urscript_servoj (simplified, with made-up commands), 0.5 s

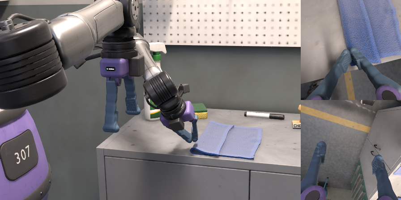R joints 101 5 -82 97 -78 97 -86, 373 50 221, 0 0 -100, 0 100 0, 100. L joints 93 72 -115 124 -134 92 154, 412 453 45, 24 56 -79, 96 0 29, 0. Torso joints 243. Camera 709 -754 485, -31 91 -26, 95 32 -3
right: servoj([1.7618, 0.0844, -1.4340, 1.6926, -1.3618, 1.6965, -1.5060])
right: rq_move(0)
left: servoj([1.6223, 1.2564, -2.0097, 2.1699, -2.3377, 1.6125, 2.6935])
left: rq_move(255)
set_torso([0.243])

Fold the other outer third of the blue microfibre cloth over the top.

right: servoj([1.7614, 0.0843, -1.4341, 1.6918, -1.3619, 1.6964, -1.5070])
left: servoj([1.6521, 1.1088, -1.9354, 1.9169, -2.1488, 1.6294, 2.4667])
left: rq_move(182)
